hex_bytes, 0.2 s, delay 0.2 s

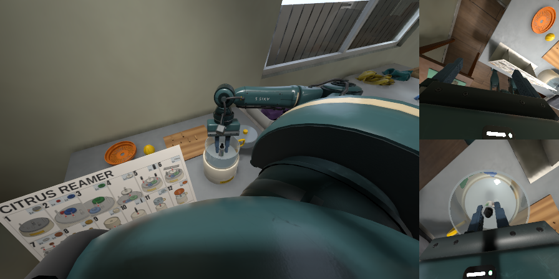R 47 433 338, 0 97 -26, -100 -1 -5, 24. L -552 130 65, 0 100 0, 74 0 67, 110. Base. Head -42 48. Camera 1383, 0 74 67, 100 0 0

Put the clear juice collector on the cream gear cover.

7F080C808800800800FEF800800800800800800000800800800800800
